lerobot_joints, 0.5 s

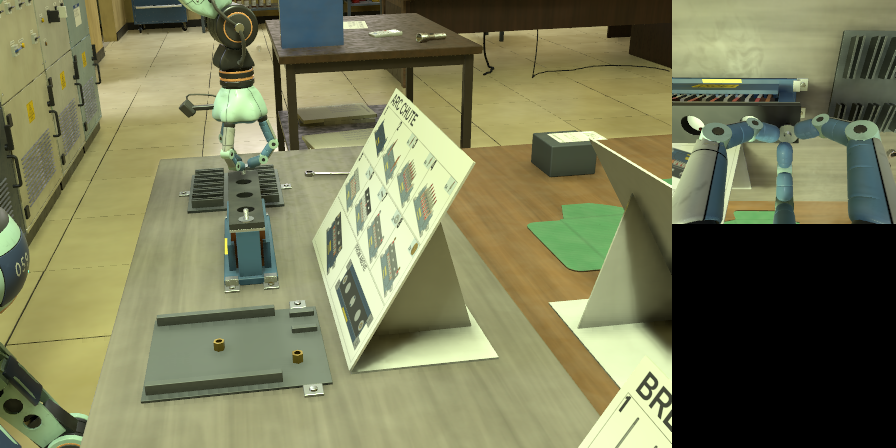R joints -12 25 107 -3 40 -46, 455 98 115, 1 0 -100, 50 87 0, 17, tips 0 -14 133, 19 10 132, -11 7 132. Torso joints 283. Base. Camera 448 -1238 530, 12 92 -37, 99 -14 -3
{"j1.pos": -11.9, "j2.pos": 25.4, "j3.pos": 106.9, "j4.pos": -2.6, "j5.pos": 40.2, "j6.pos": -46.1, "grip.pos": 12, "thumb_x.pos": 0.0, "thumb_y.pos": -14.0, "thumb_z.pos": 132.9, "index_x.pos": 19.1, "index_y.pos": 9.7, "index_z.pos": 132.3, "middle_x.pos": -11.3, "middle_y.pos": 7.5, "middle_z.pos": 132.2, "t1.pos": 283.3, "forward.pos": 0.0, "left.pos": 0.0, "turn_left.pos": 0.0}

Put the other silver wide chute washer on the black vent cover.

{"j1.pos": -11.9, "j2.pos": 26.6, "j3.pos": 107.4, "j4.pos": -2.7, "j5.pos": 38.4, "j6.pos": -46.0, "grip.pos": 11, "thumb_x.pos": 0.0, "thumb_y.pos": -14.1, "thumb_z.pos": 133.0, "index_x.pos": 19.1, "index_y.pos": 9.8, "index_z.pos": 132.3, "middle_x.pos": -11.3, "middle_y.pos": 8.0, "middle_z.pos": 132.2, "t1.pos": 283.3, "forward.pos": -0.1, "left.pos": 0.0, "turn_left.pos": 0.0}
